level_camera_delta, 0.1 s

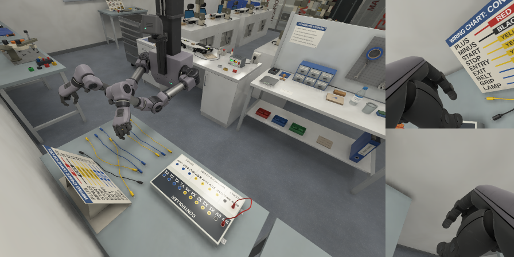R -684 635 848, -25 96 16, -83 -13 -54, 12, tips 15 28 125, 22 65 125, 5 44 74, -11 40 66, -27 38 59. L -294 635 605, 26 95 -17, 14 13 98, 11, tips 15 -28 125, 22 -65 125, 5 -43 74, -11 -40 66, -27 -38 60. Base. Camera 936, 4 68 73, 100 -6 0

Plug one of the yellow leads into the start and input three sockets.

R500500500500500500500t500499499i500500500m500500500r500500499l500500500 L500500500500500500499t500500500i500500500m500500500r500500500l500500499 B500500501
